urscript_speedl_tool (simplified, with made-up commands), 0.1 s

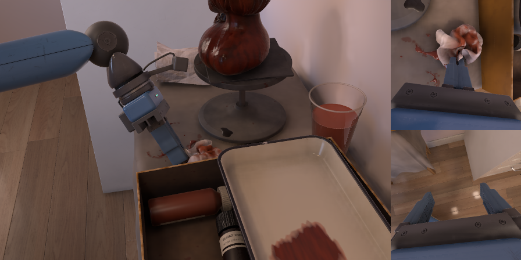R -329 394 92, 49 87 -4, 8 -10 -99, 94. L -55 518 640, 49 80 -36, -6 -38 -92, 3. Camera 540, -3 59 81, 100 5 0

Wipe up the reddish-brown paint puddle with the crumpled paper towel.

right: speedl(in_tool([0.000, 0.000, 0.000, 0.00, 0.00, 0.00]), a=5)
right: rq_move(0)
left: speedl(in_tool([0.000, -0.028, -0.016, -0.07, 0.00, -0.11]), a=5)
left: rq_move(239)
